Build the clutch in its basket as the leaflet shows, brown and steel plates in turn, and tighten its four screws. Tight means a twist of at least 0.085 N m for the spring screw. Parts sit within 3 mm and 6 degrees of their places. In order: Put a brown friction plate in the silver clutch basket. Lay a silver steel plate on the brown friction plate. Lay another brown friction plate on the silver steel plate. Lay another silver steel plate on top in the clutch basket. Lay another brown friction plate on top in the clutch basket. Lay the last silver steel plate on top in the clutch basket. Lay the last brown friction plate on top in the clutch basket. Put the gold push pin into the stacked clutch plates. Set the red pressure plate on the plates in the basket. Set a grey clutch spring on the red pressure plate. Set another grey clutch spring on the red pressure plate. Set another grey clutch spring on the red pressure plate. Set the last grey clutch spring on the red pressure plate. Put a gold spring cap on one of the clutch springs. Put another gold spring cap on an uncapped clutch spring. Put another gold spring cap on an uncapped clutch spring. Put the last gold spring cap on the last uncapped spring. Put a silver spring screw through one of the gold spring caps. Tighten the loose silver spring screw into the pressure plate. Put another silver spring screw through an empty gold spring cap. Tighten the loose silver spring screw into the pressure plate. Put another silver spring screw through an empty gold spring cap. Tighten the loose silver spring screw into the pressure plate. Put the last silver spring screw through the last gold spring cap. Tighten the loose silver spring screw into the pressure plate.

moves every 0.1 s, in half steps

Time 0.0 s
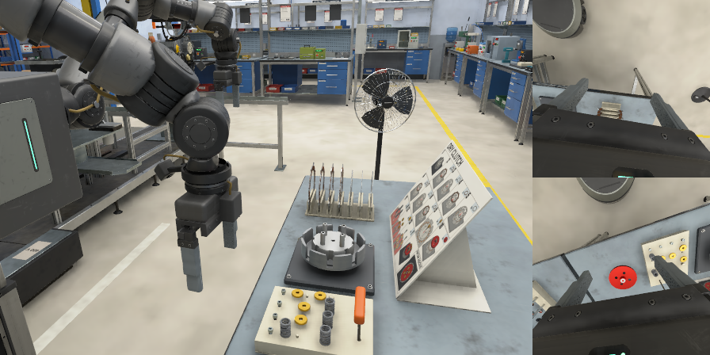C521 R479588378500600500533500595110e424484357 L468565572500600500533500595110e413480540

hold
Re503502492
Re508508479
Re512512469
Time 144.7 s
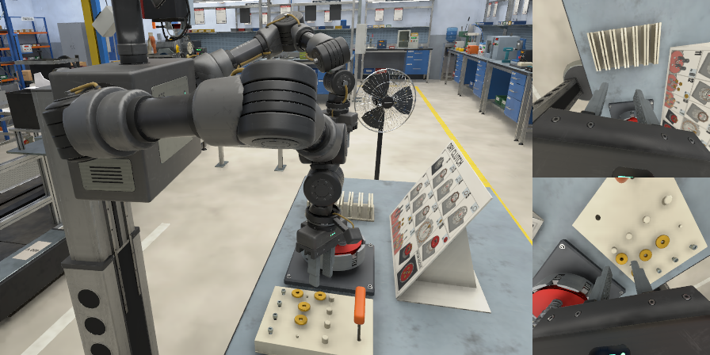C521 R527627422500600500430500428035e504526375 L552594532500600500583500444045e520505581

hold
hold
R500504500
R500512500
R500526500
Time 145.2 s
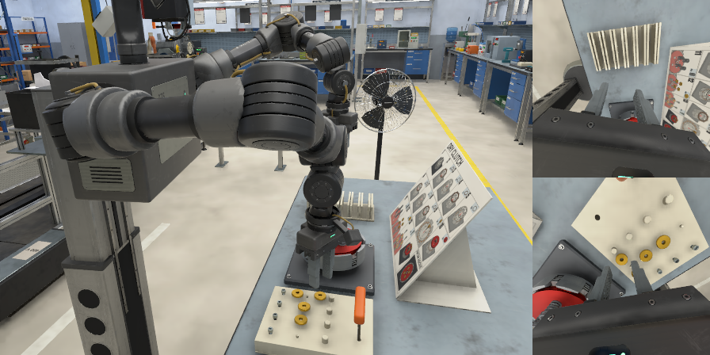C521 R527628422500600500430500429035e505527375 L552594532500600500583500444045e520505581

R500536500
R500542500
R500542498
R498534498
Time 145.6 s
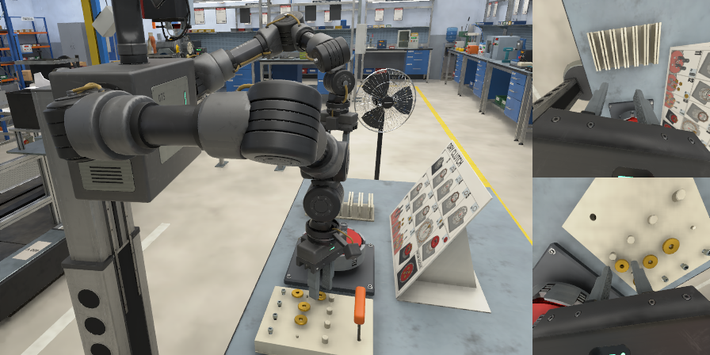C521 R527636422500600500430500429035e506533376 L552594532500600500583500444045e520505581

R498522500
R498510502
R500504500
hold
R500500500500500500465
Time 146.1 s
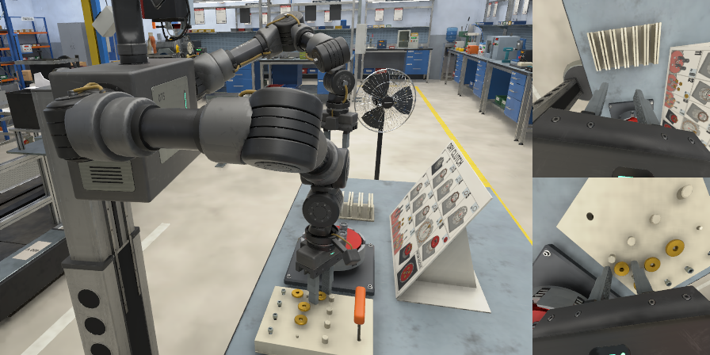C521 R527638422500600500430500428035e506535376 L552594532500600500583500444045e520505581

R500500500
hold
hold
hold
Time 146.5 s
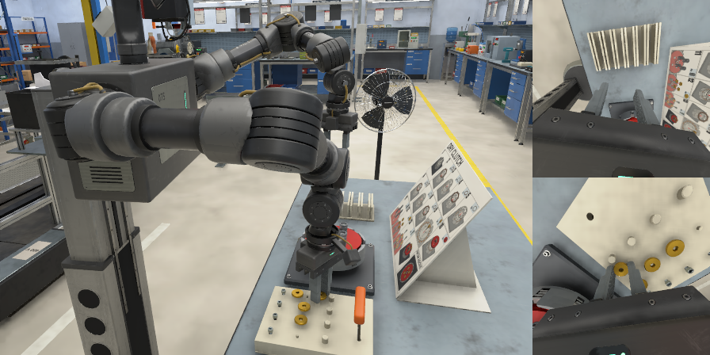C521 R527638422500600500430500428023e506535376 L552594532500600500583500444045e520505581

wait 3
R500490500
R500476500
R502454506
R505436516e496448504
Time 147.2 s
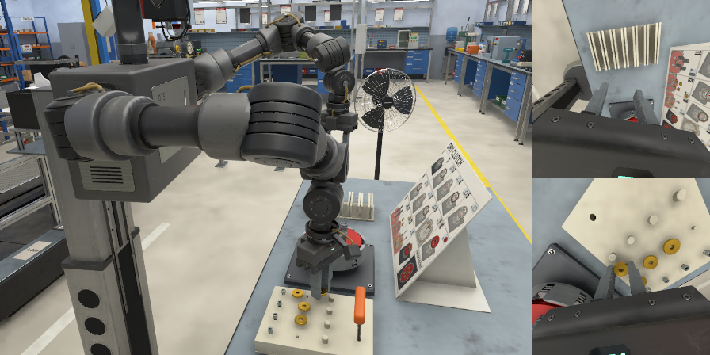C521 R527634423500600500430500428023e506532376 L552594532500600500583500444045e520505581

R513422533e502438522
R522416551500500500500
R532422574
R539436591
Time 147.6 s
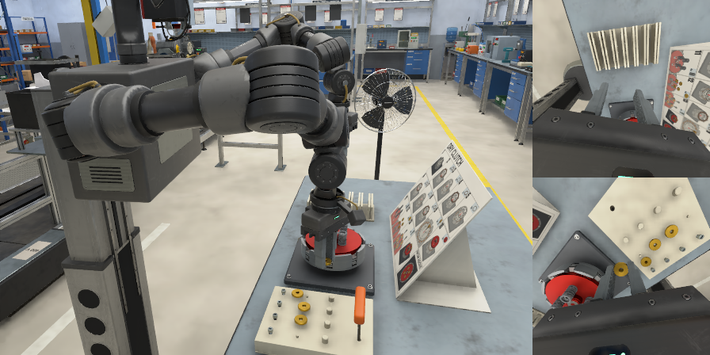C521 R531620431500600500430500429023e507522383 L551594532500600500583500444045e520505581

R544456607
R547476613
R549490613
R546498607e514504611
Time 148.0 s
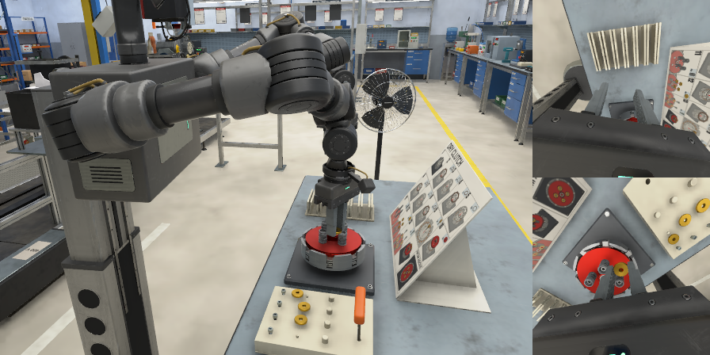C521 R540613451500600500430500429023e512520403 L552594532500600500583500444045e520505581

R539500589
R529500572
R520500551
R512502531
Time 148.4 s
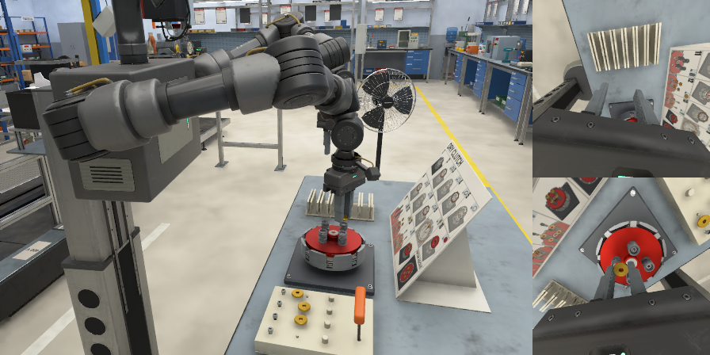C521 R546613466500600500430500429023e513521419 L552594533500600500583500444045e520505581

R507504514
R502508504
R500508500
R500508500
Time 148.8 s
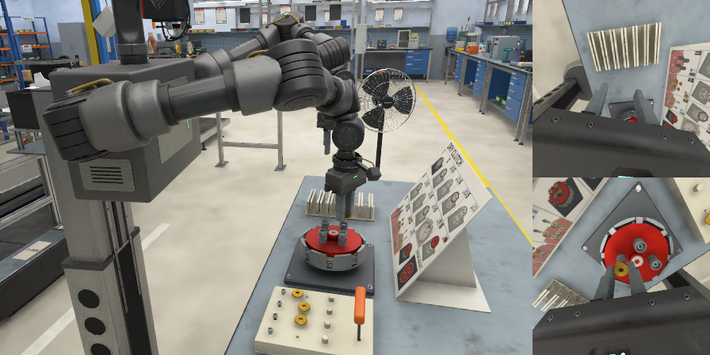C521 R547615468500600500430500429023e513522422 L552594532500600500583500444045e520505581

hold
hold
hold
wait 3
R498504500
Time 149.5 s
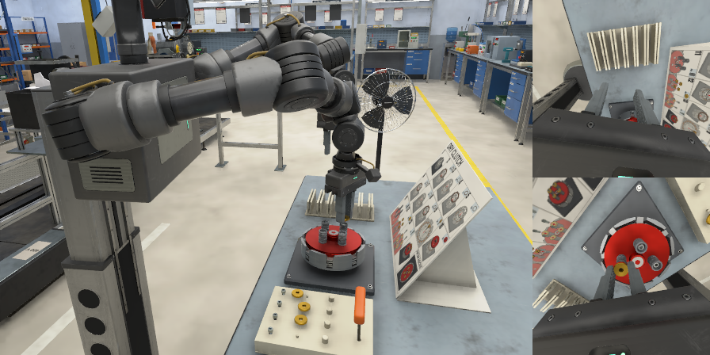C521 R547615468500600500430500429023e513523422 L552594532500600500583500444045e520505581

R498506500
R498508498
R500506498
R500506498
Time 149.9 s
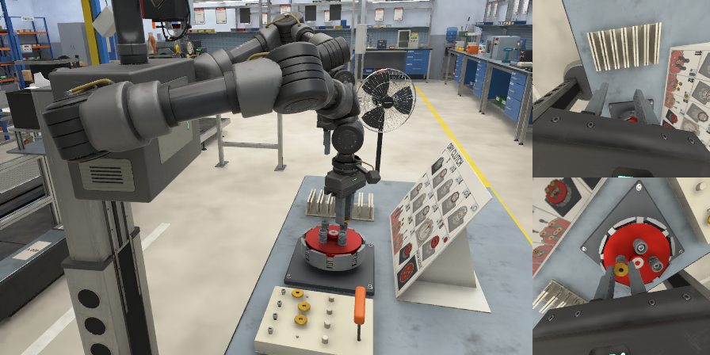C521 R547617468500600500430500429023e513524421 L552594532500600500583500444045e520505581

R500506500
R500506500
R500506500
R500506500
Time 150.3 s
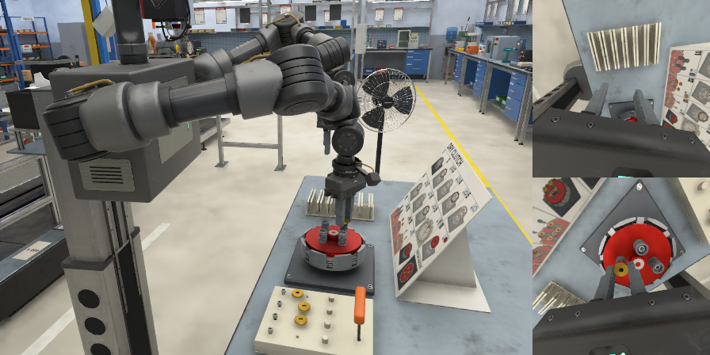C521 R547618468500600500430500429023e513524422 L552594532500600500583500444045e520505581

hold
R500502500
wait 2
R500500500500500500514
R500500500500500500510
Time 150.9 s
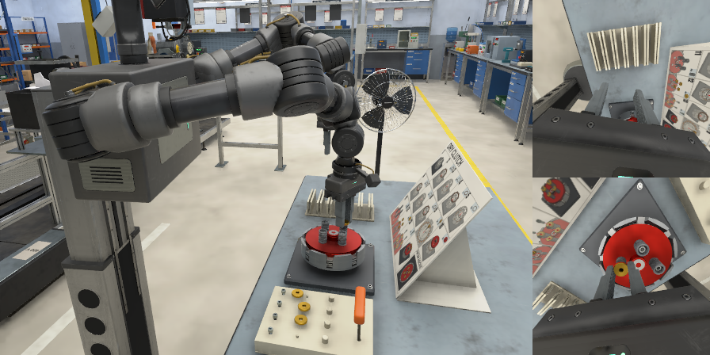C521 R547618468500600500430500429023e514525422 L552594532500600500583500444045e520505581

hold
hold
hold
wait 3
R498486500
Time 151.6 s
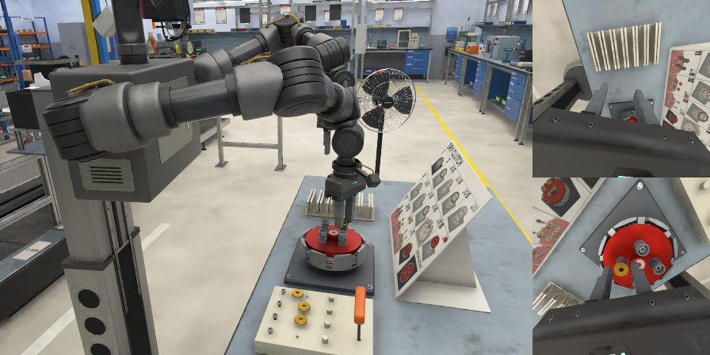C521 R547618468500600500430500429033e514525422 L552594532500600500583500444045e520505581

R498472498
R491452489
R480444475
R462454449
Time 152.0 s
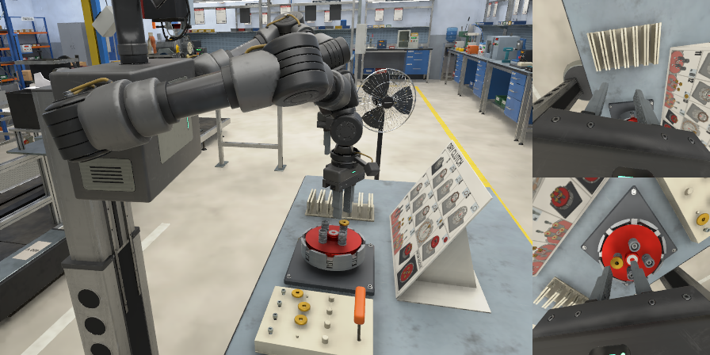C521 R545610465500600500430500429033e513520419 L552594533500600500583500444045e520505581

R444478422
R433510403e487490387
R426534395
R424554395
